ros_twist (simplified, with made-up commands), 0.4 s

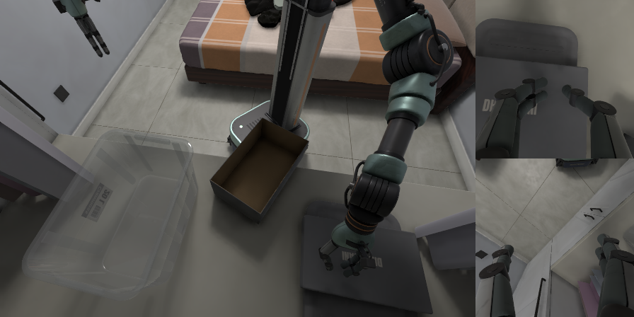R 657 -237 314, 0 0 -100, 0 100 0, 126, tips 0 -75 146, 12 74 147, -12 74 147. L 440 746 111, 36 35 -86, 74 -68 3, 22, tips 0 20 145, 12 -19 147, -12 -18 146. Camera 659 647 731, -27 -43 -86, -82 57 -3

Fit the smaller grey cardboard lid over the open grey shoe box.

right_twist: {linear: {x: 0.000, y: 0.000, z: 0.000}, angular: {x: 0.00, y: 0.00, z: 0.00}}
right_gripper: {position: 0.126}
right_thumb: {thumb_x: 0.000, thumb_y: 0.000, thumb_z: 0.000}
right_index: {index_x: 0.000, index_y: 0.000, index_z: 0.000}
right_middle: {middle_x: 0.000, middle_y: 0.000, middle_z: 0.000}
left_twist: {linear: {x: 0.003, y: 0.011, z: -0.002}, angular: {x: 0.02, y: -0.03, z: 0.02}}
left_gripper: {position: 0.022}
left_thumb: {thumb_x: 0.000, thumb_y: 0.000, thumb_z: 0.000}
left_index: {index_x: 0.000, index_y: 0.000, index_z: 0.000}
left_middle: {middle_x: 0.000, middle_y: 0.000, middle_z: 0.000}
